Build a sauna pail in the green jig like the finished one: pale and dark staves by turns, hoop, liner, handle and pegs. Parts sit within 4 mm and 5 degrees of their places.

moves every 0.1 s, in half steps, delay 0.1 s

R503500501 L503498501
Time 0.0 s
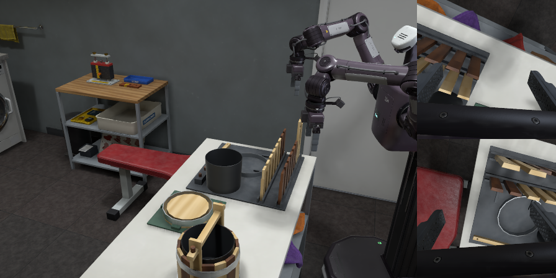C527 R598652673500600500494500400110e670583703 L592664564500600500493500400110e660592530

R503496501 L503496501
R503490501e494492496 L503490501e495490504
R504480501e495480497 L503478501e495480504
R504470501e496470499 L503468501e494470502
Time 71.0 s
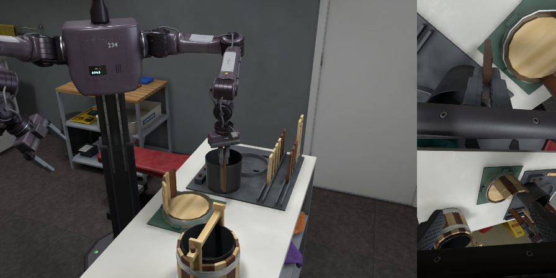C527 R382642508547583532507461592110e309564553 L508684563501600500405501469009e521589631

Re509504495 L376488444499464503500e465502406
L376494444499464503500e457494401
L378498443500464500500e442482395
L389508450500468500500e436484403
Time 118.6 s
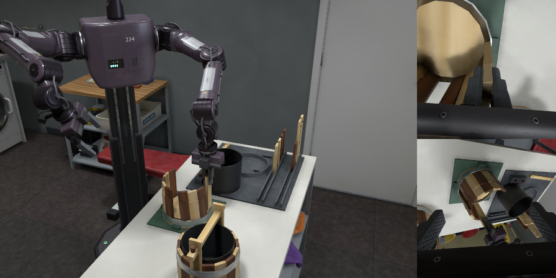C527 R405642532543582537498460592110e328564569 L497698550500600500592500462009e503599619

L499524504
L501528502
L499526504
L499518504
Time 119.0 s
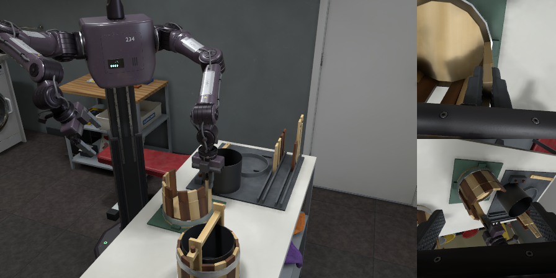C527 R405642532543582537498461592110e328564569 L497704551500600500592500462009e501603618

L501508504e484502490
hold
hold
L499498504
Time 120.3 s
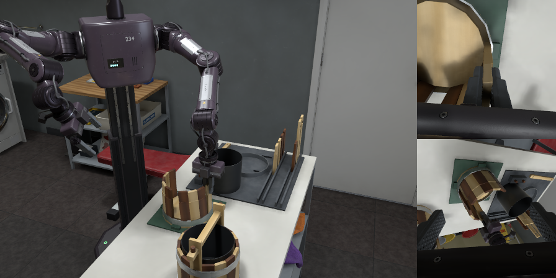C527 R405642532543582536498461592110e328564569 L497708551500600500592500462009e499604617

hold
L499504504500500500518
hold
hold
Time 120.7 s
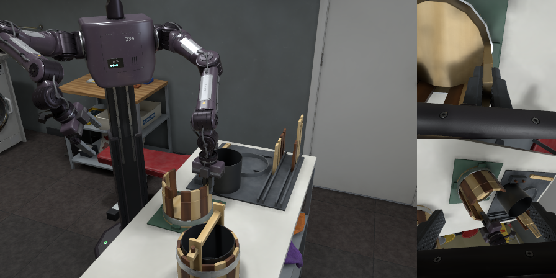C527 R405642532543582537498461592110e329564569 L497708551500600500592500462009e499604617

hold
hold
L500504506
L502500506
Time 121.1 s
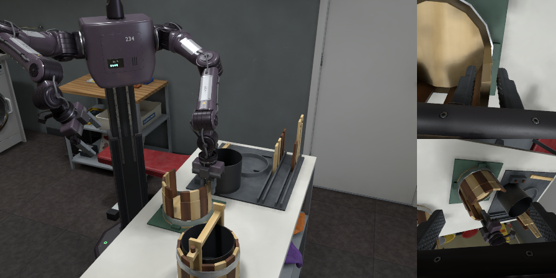C527 R405642532543582537498460592110e329564569 L497709551500600500592500462027e499604617

L501480504
L499458503
L492442501500510500500
L484436495500524500500
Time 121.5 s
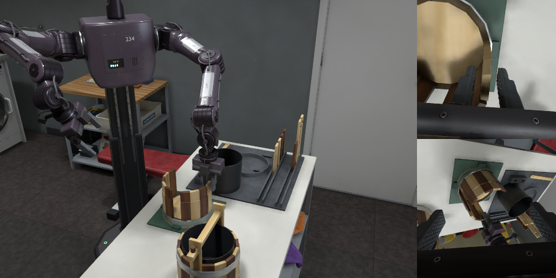C527 R405642532543582537498460592110e328564569 L497703550500600500592500461027e501602618

L467442483500546500500
L451450474500568500500
L443458468500580500500
L443466466500582500500
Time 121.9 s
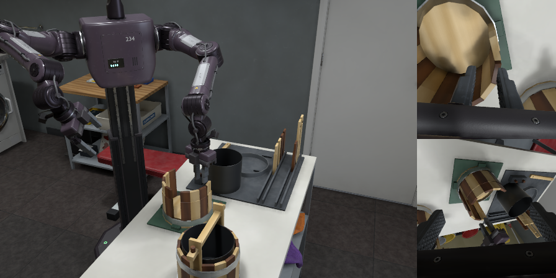C527 R405642532543582537498461592110e328564569 L489691545500600500569500427027e499594615

L443476468500580500500e431478462
L446488471500576500500
L457506478500562500500
L470524485498546501500
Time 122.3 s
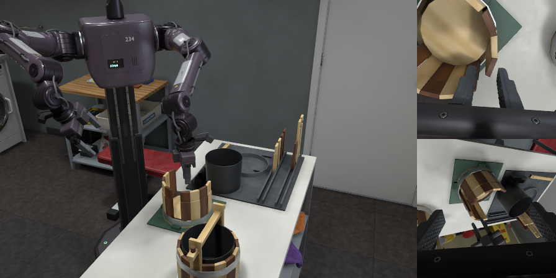C527 R405642532543582537498460592110e328564569 L477687538500600500517500401027e486589608

L485532494498526501500
L496528501500510500500
L500516506
hold
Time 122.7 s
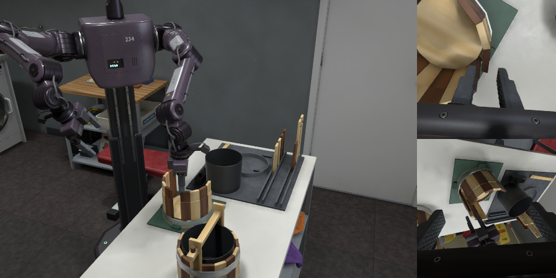C527 R405642532543582537498460592110e328564569 L474693535500600500500500400027e479593606

hold
hold
L502498506
hold
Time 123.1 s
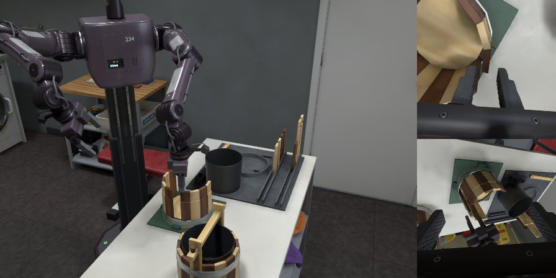C527 R405642532543582537498461592110e328564569 L473694536500600500500500400027e479594606

L511498513500496500500
L528496527500492500500
L554494548500486500500
L582492570500478500500
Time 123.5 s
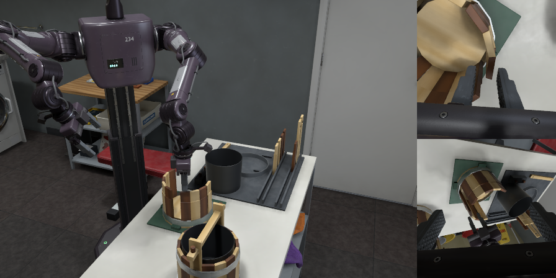C527 R405642532543582537498460592110e328564569 L479693540500600500506500400027e487592609

L603488582498472501500
L609488588498470501500
L607488589500470500500e581484572
L605488588502470499500e567482569
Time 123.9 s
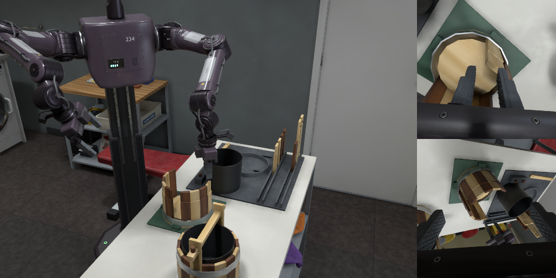C527 R406642532543582537498461592110e328564569 L503691558500600499528499404027e511587625

L606488585500470500500
L606490585501470502500
L607488587500470500500
L607488587502470499500
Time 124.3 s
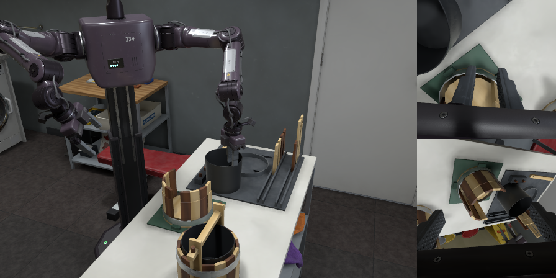C527 R405642532543582537498460592110e328564569 L523689574500600499547500412027e522585639

L607488587502470499500e528496565
L606488585500470500500e522494560
L603490584500470500500e519510559
L604490586500468500500
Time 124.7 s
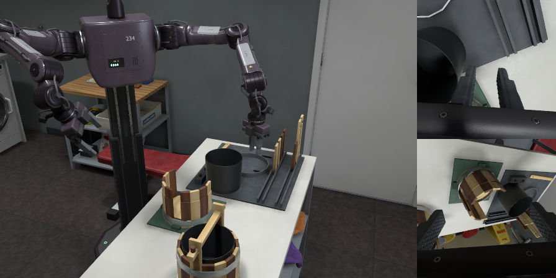C527 R406642532543582537498461592110e329564569 L547687593500600500566500425027e529584657

L605490588502468499500
L605488583500470500500
L605494583500470500500
L604500586501470497500
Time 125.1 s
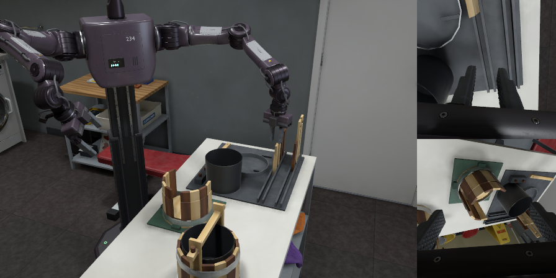C527 R406642532543583536498461592110e329564569 L574685614499600500583500445027e531587668

L595510578501472497500
L583524567500476500500
L558532548500484500500
L529530524499492498500
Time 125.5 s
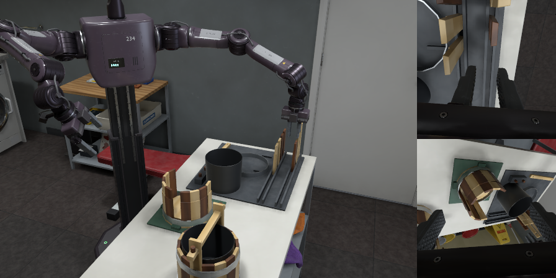C527 R406642532543583536498461592110e329564569 L592689628499600500591501460027e531592664

L507520508
L497508505
hold
hold
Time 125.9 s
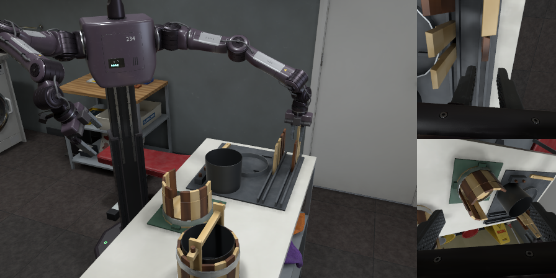C527 R406642532543583537498461592110e329564569 L595694629499600500592500461027e529597659

hold
hold
hold
L490496501
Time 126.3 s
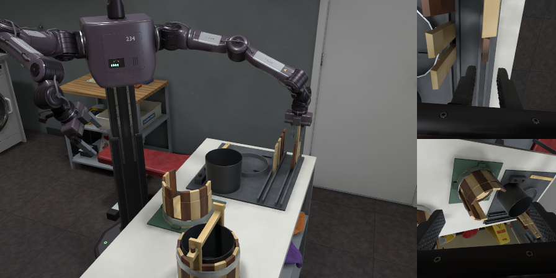C527 R406642532543583537498461592110e329564569 L595694629500600500592500461027e529597659

L487494500
hold
hold
hold
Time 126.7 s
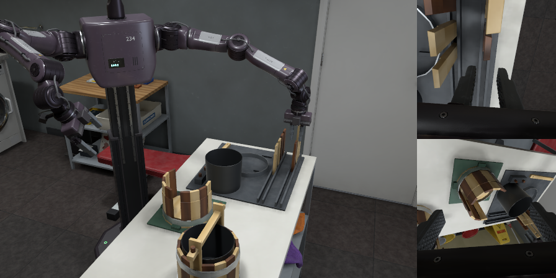C527 R406642532543583537498461592110e329564569 L594693629500600500592500461027e530597660

L496514508
L499530515
L501544523
L504550526499498498473
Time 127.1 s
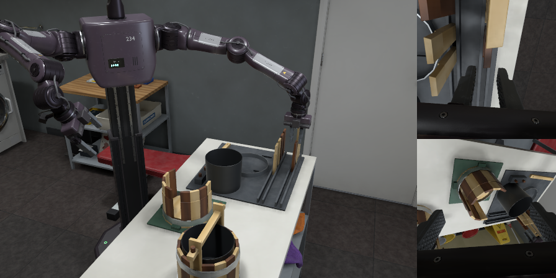C527 R406642532543583537498461592110e329564569 L595698631499600500592500461027e529599659

L503542522
L499528517
hold
L495500504
